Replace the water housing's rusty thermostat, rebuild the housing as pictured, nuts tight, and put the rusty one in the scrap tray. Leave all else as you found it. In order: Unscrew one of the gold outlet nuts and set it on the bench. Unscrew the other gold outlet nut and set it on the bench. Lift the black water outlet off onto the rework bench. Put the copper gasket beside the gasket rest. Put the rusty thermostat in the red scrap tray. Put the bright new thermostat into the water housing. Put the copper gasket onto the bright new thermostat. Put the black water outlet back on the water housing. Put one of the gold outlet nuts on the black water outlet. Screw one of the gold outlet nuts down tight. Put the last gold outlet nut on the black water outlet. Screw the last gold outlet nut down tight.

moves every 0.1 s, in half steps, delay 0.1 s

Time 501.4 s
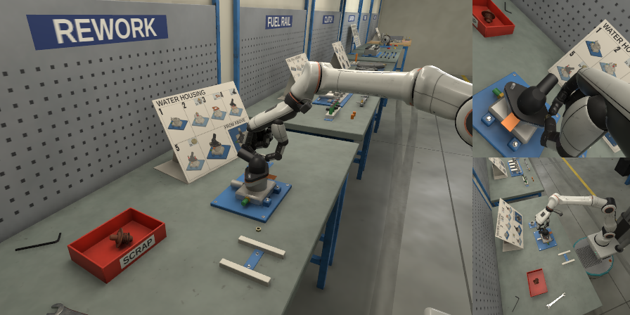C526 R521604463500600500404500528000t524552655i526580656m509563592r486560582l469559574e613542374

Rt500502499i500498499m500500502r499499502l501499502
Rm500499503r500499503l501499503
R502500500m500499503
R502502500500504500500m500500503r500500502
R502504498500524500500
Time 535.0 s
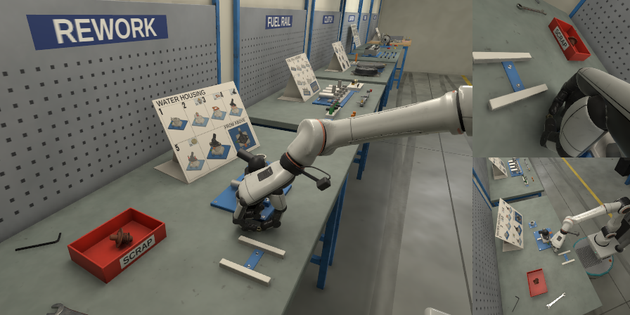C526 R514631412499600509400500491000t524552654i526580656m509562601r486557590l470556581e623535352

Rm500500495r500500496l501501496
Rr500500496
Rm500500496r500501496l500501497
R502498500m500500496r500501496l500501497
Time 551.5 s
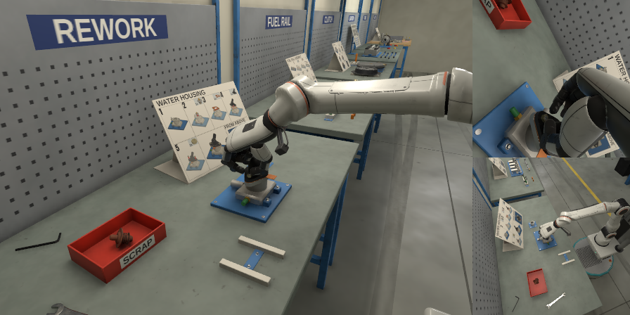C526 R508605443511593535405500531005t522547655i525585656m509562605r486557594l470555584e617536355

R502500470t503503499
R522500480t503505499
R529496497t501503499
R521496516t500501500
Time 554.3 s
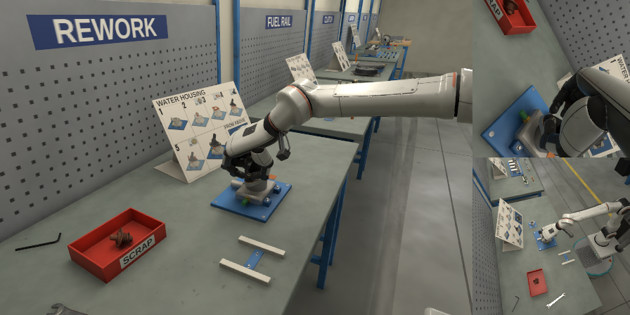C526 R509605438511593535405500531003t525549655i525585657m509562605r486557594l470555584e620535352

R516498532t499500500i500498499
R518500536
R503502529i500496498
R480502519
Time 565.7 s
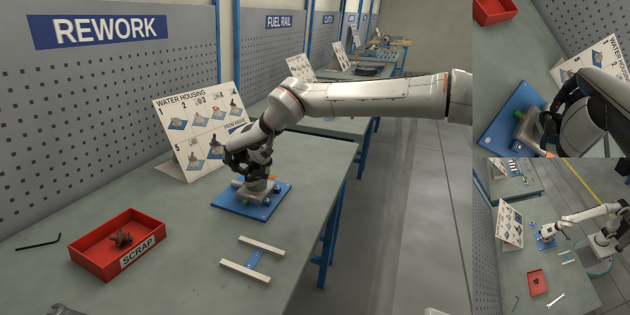C526 R510605441518594530413500550006t523547654i525588657m509562597r486559586l469557578e616536354

R523464498t501500500m500500506r500498504l501498504
R525470497m500499505r500498504l501498504
R519480497m500500503r499500503l500500503
R510490500m500500502r499500503l500500502
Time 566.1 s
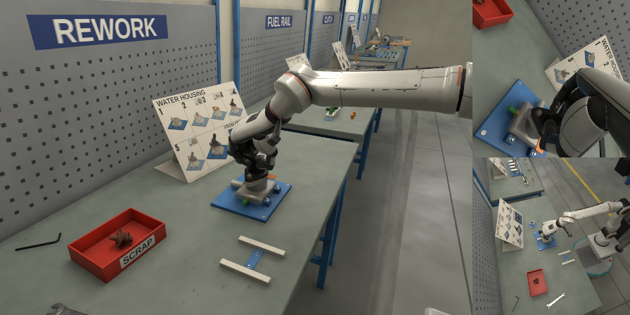C526 R514598441518594530413500550006t524547654i525587657m509562603r486557590l470555582e620535352

hold
Rm499500501r500500502
hold
R498504500500496500500i500499500
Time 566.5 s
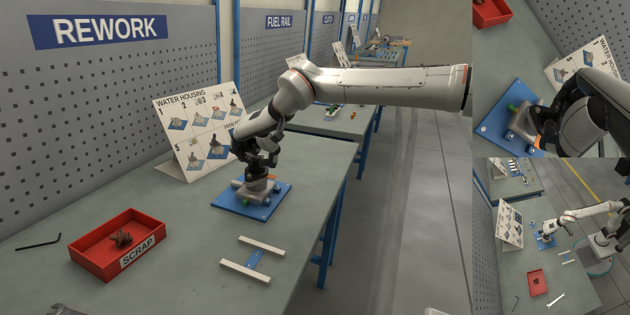C526 R515596441518594530413500550006t524547654i525587657m509561605r486557593l469555584e620535352

R490512500500486500500t500503499i500496498m500500499r500500499l501500499
R484520501500476500500t500501500i500499500m500500501r500499500l501500500
R482528501500470500500t500504498i500496498m500500498r500500498l501500498
R484532501500474502500t500499501i500500501m500501501r500500501l500500501
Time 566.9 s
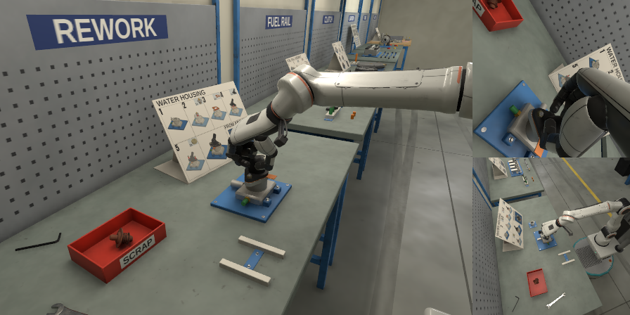C526 R511601441514593533406501535003t524549654i525585656m509561604r486557593l470555584e619535353

R492532500500486502500t500501500i500498499m500501500r500501500l500501500
R500522500t500498501i500500501m500501502r500500501l500500501
R502510498
hold
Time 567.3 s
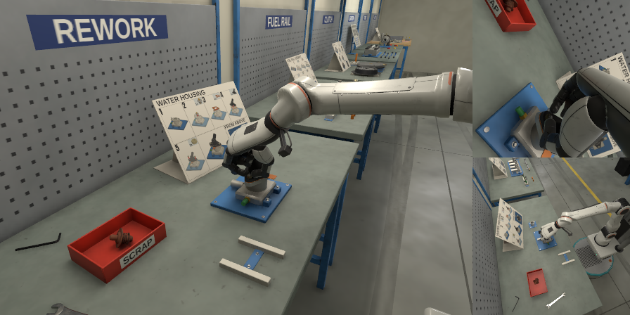C526 R509606441511593534404501530003t524549654i526585656m509562604r486557593l469556584e619536354

Ri500500501m500500501
Rt500505500i500496500
hold
Ri500495500
Rt500498500i500496500
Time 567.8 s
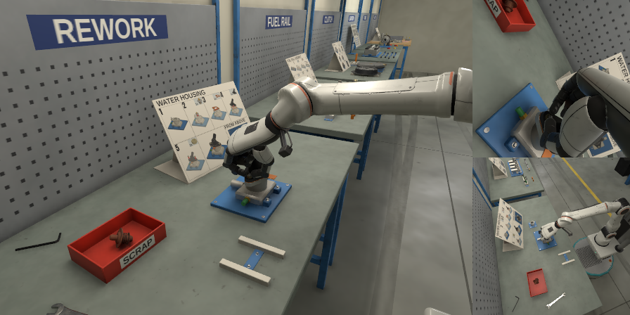C526 R509606441511593534404500530000t524551654i526582656m509562605r486557594l469555584e619535354

Ri500496500
Ri500496500
Rt501504499i501497499m500500499r500500499l501500499
Rm500500497r500500498l501500498
Rt501505499m500500496r500501497l501501497
Ri500496499r500501497
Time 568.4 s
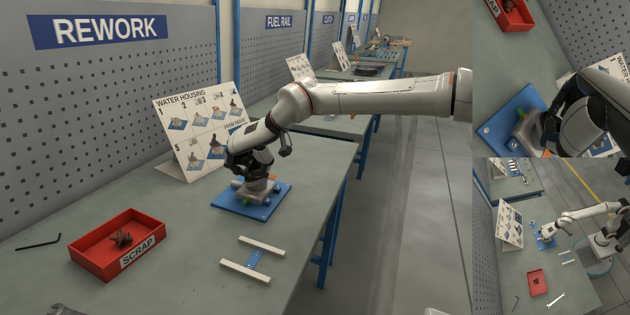C526 R509606441511593534404500530000t525551654i526579656m509562603r486557592l470555583e619535354

Rt500505499i500496498m500500497r500501497l500501498
Rt500505498i500495497l500500498
R504502501500506500500t501506498i501494497m500500497r500500498
R502502500500520500500
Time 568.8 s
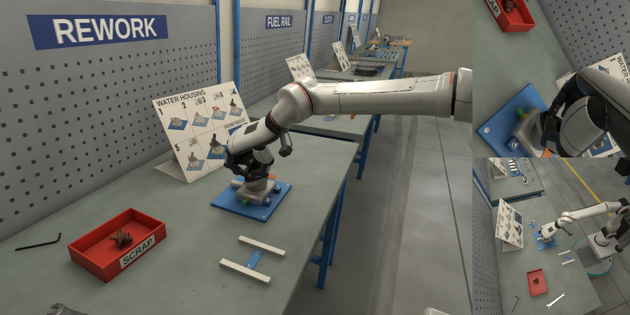C526 R509606441511594534405500530000t524552654i526580656m509562600r486558589l470556580e619535354

R502502500500532500500t501507497i501493497m500500498r500501498l500500498
R502502500500534498500
R502502500500534498500t502508496i502492496m500501498r500501498l500501498
R502502500502534498500
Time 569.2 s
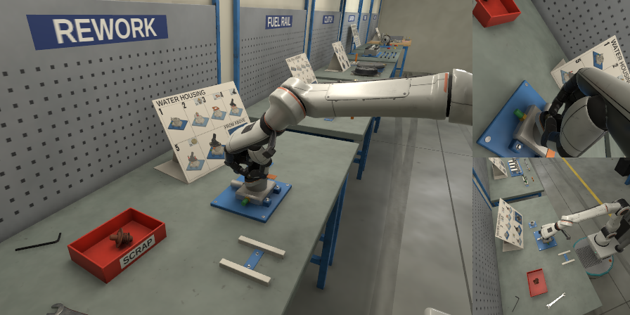C526 R510606441518594530414500551000t523552654i526580656m509562598r486559587l469556578e617536354

R502502502502534498500t503510496i502491496r499500498
R500500502502536498500
R500500500502528498500t503512495i501490495m500500499l501500499
R500502500500514500500
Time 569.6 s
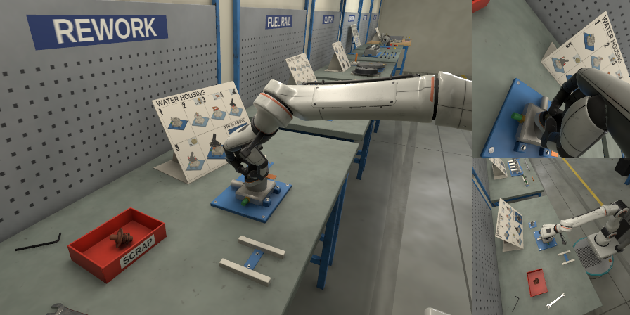C526 R510605441525594525429500571000t523551655i527579657m509563596r485559585l469557577e612537355

R502502500500504500500t504513494i502489494m500500498r500501498
hold
Rt502508497i501494497r500500499
Rt499501500i499499500m500500501r500499501
Rt499499500i499501500l500500501
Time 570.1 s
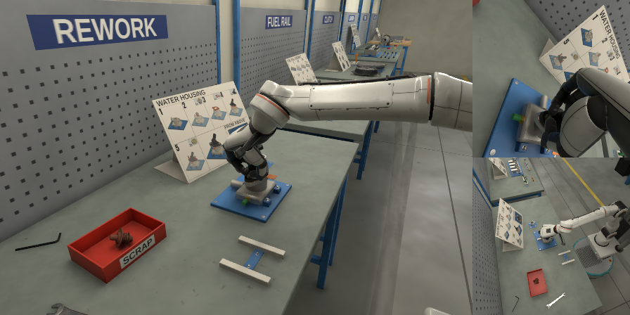C526 R510605441526594524432500573000t523551655i527579657m509563594r486559584l470557576e610538356

Rt500498500i500502500
Rt500497500i499503500
R502500500t500496500i499504500
Rt501495500i499508501m500500503r500500503l501500502
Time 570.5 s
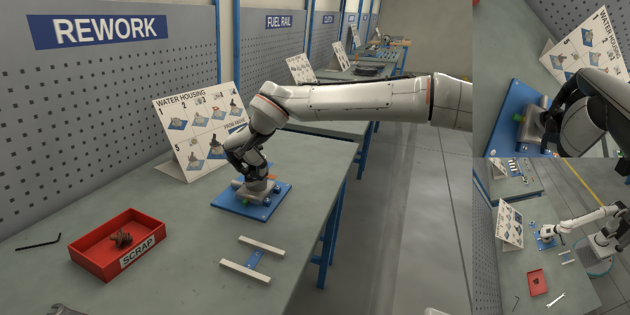C526 R510606441526594524432500573001t522549655i526580656m509563595r486558585l469557577e610538356

Rt502498500i499508501m500498505r500499506l500500502
Ri499507501m500499507r500499506l500500502
Rt501501500m500499505r500499504l500500502
R502496500r500500504l501500502
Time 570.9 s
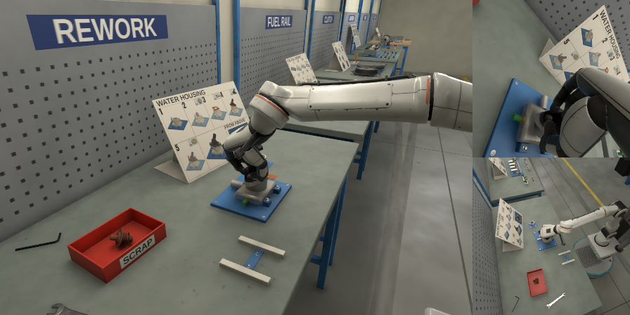C526 R510606441526594524432500573007t524546655i525588657m509561600r486557590l469557579e610538356

R502484500i500499500m499501503r500500504l501500502
R506472499i500497500r500501504l500500502
R515464495r500500501l500500502
R522464492m500500501l500499502
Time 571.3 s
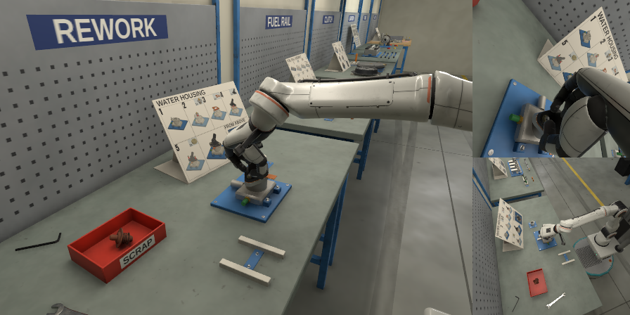C526 R510602441526593524432500573007t524546655i525589657m509562604r486557595l469557582e612537355

R522470490r500500499
R518482493l501499501
R511490496l501499501
hold
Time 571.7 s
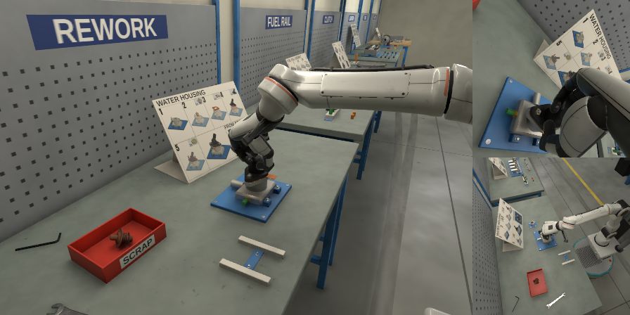C526 R514596439526594524432500573007t524547655i525588657m509562605r486557594l469556584e615536353

hold
R500500500500492500500t500502500i500497500
R500502500500480500500t501502499i501497499r500500499
R498504500500464500500t500501500
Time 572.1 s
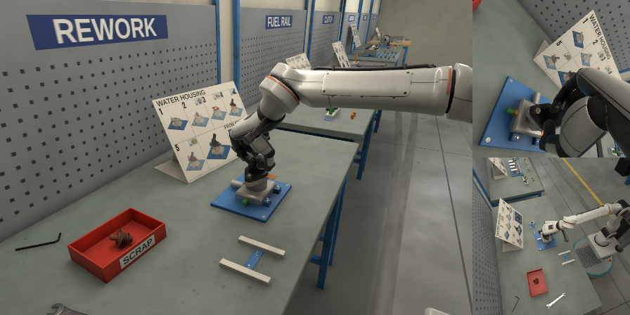C526 R514597439525593525430500571006t524547655i525587657m509561605r486557594l470555585e615536353

R496504499498450500500
R498506500498446502500
R498506502497448504500i499500500
R498506502499448504500
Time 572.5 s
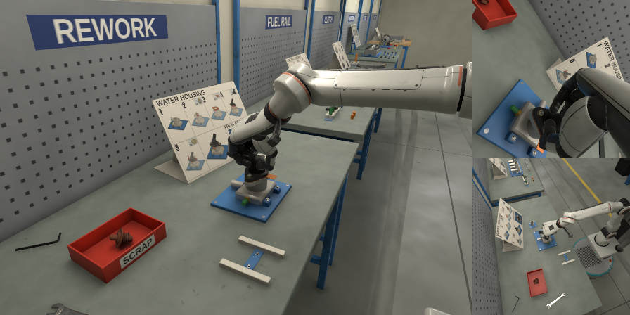C526 R513598439517593532410502544004t524548655i526585656m509562605r486557594l470555584e620535352

R498506502499448504500
R500504502497450504500
R497504504497450504500
R497506506497448504500
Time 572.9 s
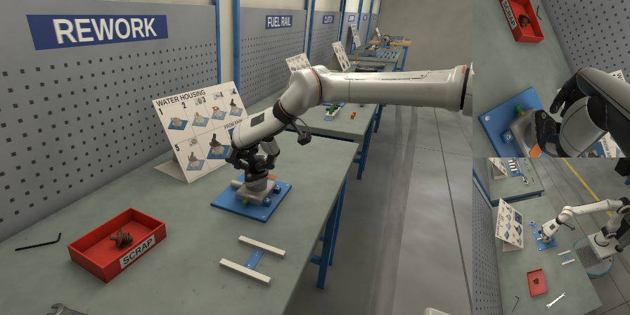C526 R511600440503593536400501507004t524548655i525585656m509562605r486557594l470555584e621535353

R497506506498446502500
R497508504498452502500
R497512504498464502500
R498518502496480501500
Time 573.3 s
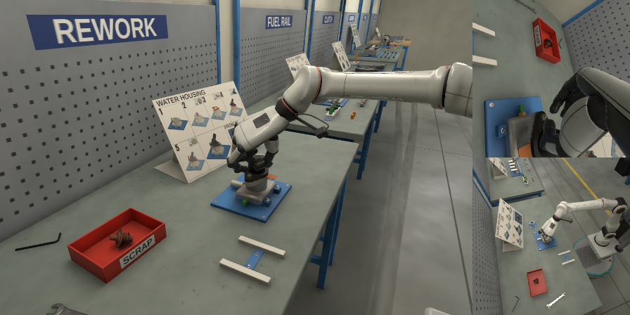C526 R509601441489593535405501468004t524548655i525585656m509562605r486557594l470555584e618537360

R500522500
R502522502t499505500i501495500
hold
R500504502500498500500
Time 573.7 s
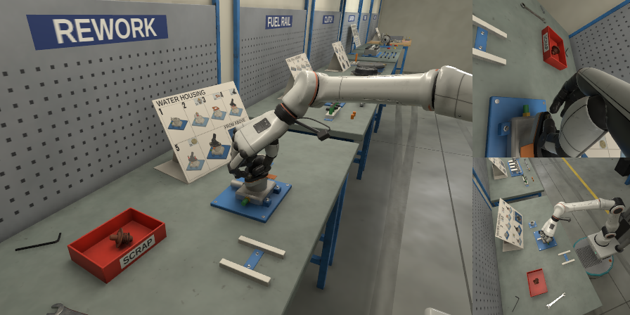C526 R509605441486593533408500460003t526549654i525585657m509562605r486557594l470555584e616537362

Rt498504500i500499500
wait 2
Rt498505499
hold
Rt498505499
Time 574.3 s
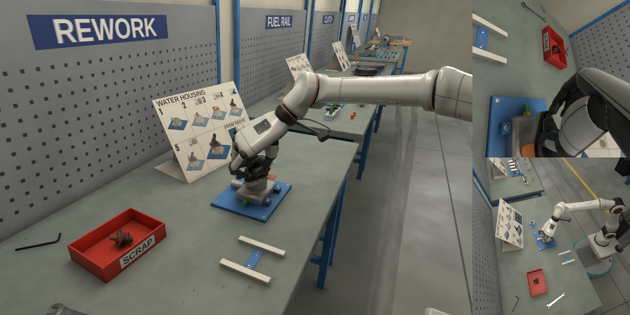C526 R509605441486593533408500460000t527553656i526583657m509562605r486557594l470555584e616537362

hold
Rt498505499
Rt497505499
hold
Rt497503498i500496498
Rt498503497i501495497m500500498r500500498l500500498
Rm500500497r500500497l500501497
R500502502t498504498i501495498m500500496r500501496
Rt498505498i501494498m500500497r500501497l501501498
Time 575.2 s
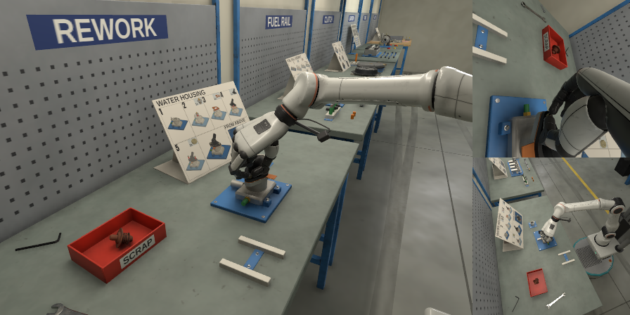C526 R509605441486593533408500460000t527554654i526582657m509562602r486557591l469556582e616537362

R500502502498508500500t498506498m500500497r500501497l501500498
R500502502498526500500
R498502502500538500500t499507497i501493497m500500498r500500498l500500498
R500502502502542498500
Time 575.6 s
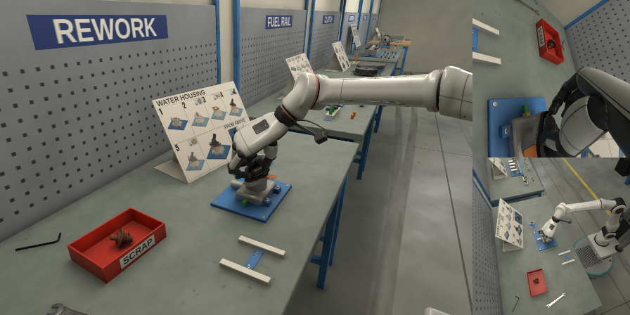C526 R509605441490594533404500473000t526554655i526582657m509562599r486558588l470556580e617537360

R500502502502544498500t500509496i501492496m500500498r499501498l500501498
R500504502502544500500
R500502502502542500500t502511495i501491496m500501498r500501498
R500504502500542498500
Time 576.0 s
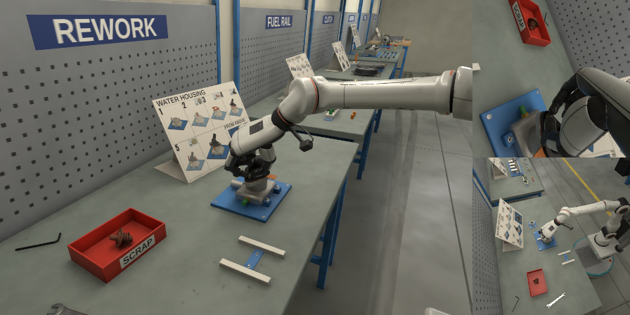C526 R509605441503594535400500509000t524553655i526581656m509562597r486559586l469557578e620535355

R500502502502534498500
R500502502502516500500t503513494i501490496m500500498r500501499l501500499
hold
Rt503514493i502491496m500500498r499501498l500500498
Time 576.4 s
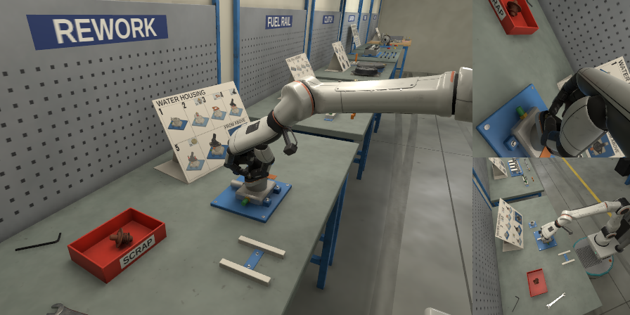C526 R510605441508594534403500524000t524553655i526580656m509563595r486559585l470557577e619535354

Rt502507497i501495498m500500499r500500499l500500499
Rt499500500i500500499m500500501r500499501l500500501
Rt500499500i500501500
Rt500498500i500502500r500500501
Rt500497500i499503500
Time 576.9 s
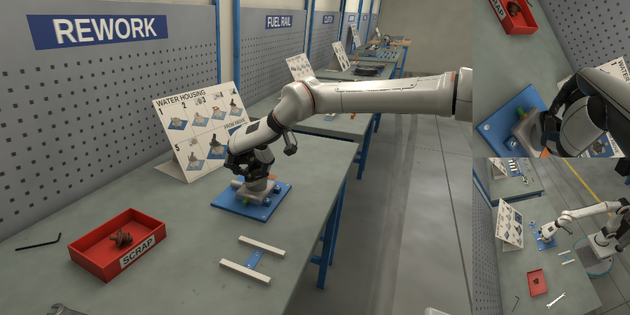C526 R509605441508594534403500524000t524552655i526581656m509563595r486559585l469557577e619535354

Rt500497500i499503500
Rt500495500i499504500m500500503r500500503l500500502
R502500498t500495500m500501505l501498504
Rt501495500i500503501r499500504l501498504
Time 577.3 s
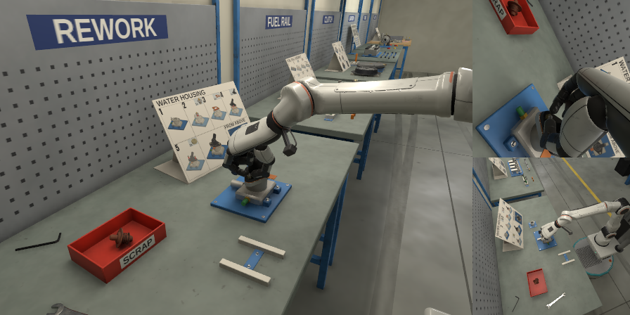C526 R509606441509594534403500524005t524547655i525585656m509563598r486559588l469557579e619535354

Rm500500503l501498504
R502494500i500502501m500500503r500500503l500500503
R502482500t500501500m500500503r500500503
R508470502m500500503r500499502
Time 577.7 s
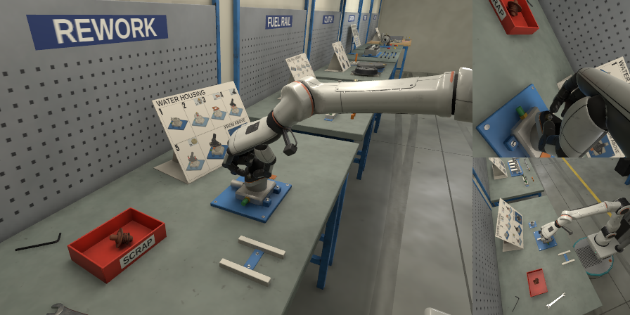C526 R509604441509594534403500524009t525545655i525587657m509563602r486559591l469555584e619535354

R516462501t500502500i500499500r500499502l501500501
R522466502m500499502
R524472505r500499501
R518482503m500499502
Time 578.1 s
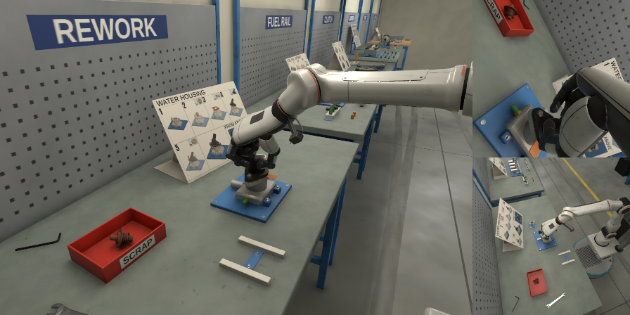C526 R513598442508594534403500524007t525546655i525587657m509562605r486558593l470555585e622535352

R510490502
hold
hold
hold
R505484493
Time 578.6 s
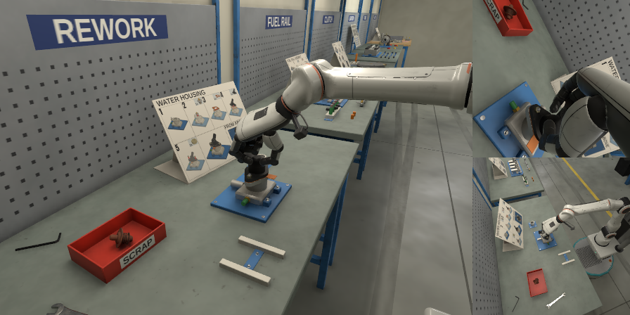C526 R514596442509594534403500524006t525546655i525587657m509561606r486557594l470555585e622535352

R511464486t499497500i499503500
R518442483499504504500t499491500i498508500
R523434484497512507500t499486500i498513500
R528438493493522515500t496484509i497516509
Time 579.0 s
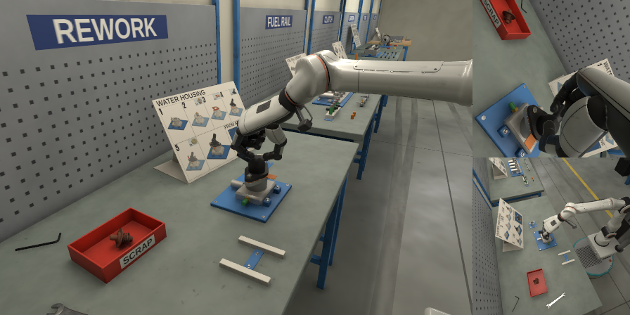C526 R517588440507594533404498527014t524541655i524592657m509561606r486557594l470555585e626534349

R530448504492530523500t496488511i498509508
R530460512489534524500t497493509i498507508
R528464514489536526500t497498502
R528468514489536526500t498500501
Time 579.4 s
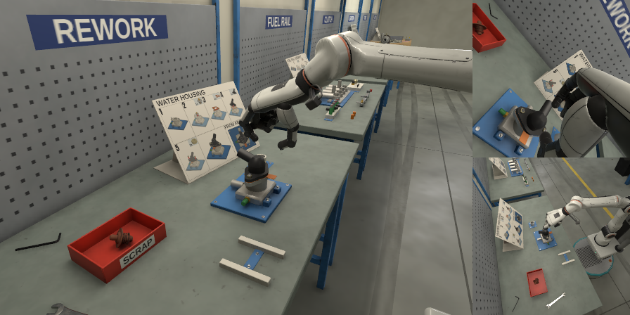C526 R522578440499596527412487545035t520527665i522605665m509561606r486557594l470555585e631534345

R528468514491534525500
R528468512491534525500t502499500
R528468512491536525500t503499500
R528468512491536525500
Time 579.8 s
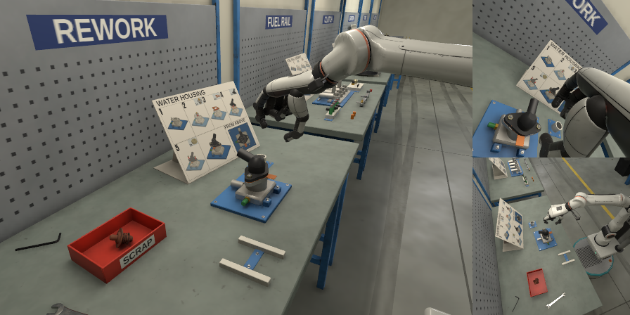C526 R528570443483597520435474571036t520526666i521607667m509561606r486557594l470555585e638534339

R526470511491534525500
R528468512491534525500
R528470512489534524500
R523474508492528521500
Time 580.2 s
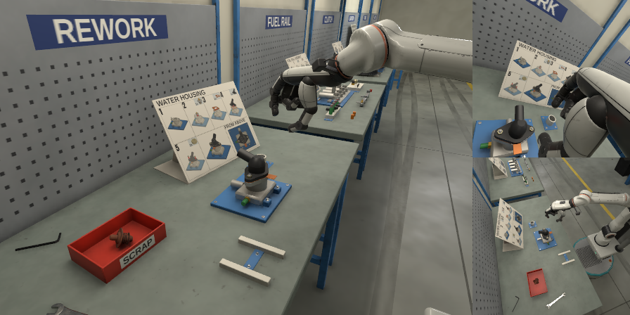C526 R532564445471594519458470586037t521526666i521607667m509561606r486557594l470555585e641534335

R517480507495522515500
R507488503497512507500
R502498500
hold
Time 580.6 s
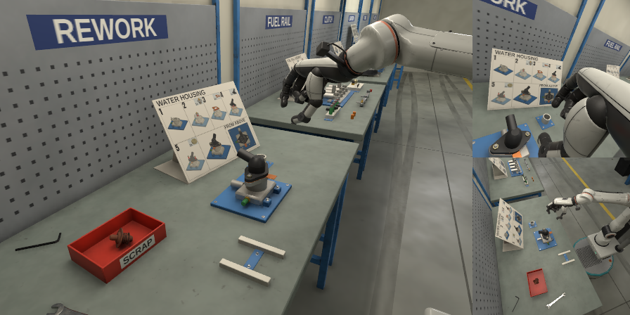C526 R536560446462590519477471593037t521526666i521607667m509561606r486557594l470555585e643535333

hold
hold
hold
hold
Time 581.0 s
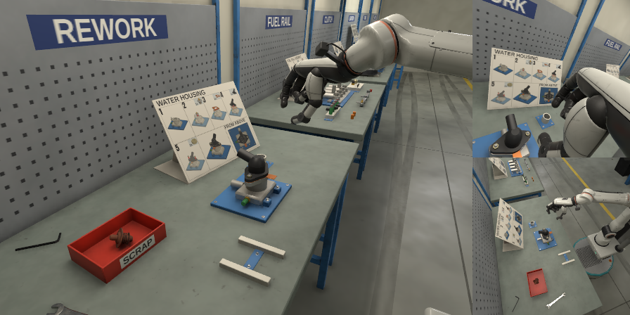C526 R535560446462591519477471593037t521526666i521607667m509561606r486557594l470555585e643535333

hold
hold
hold
hold
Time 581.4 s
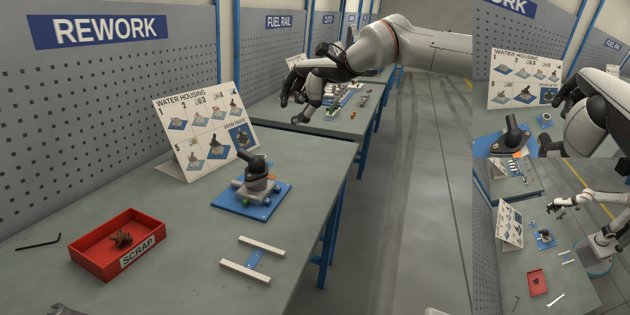C526 R535560446462591519476471593037t521526666i521607667m509561606r486557594l470555585e643535333

done
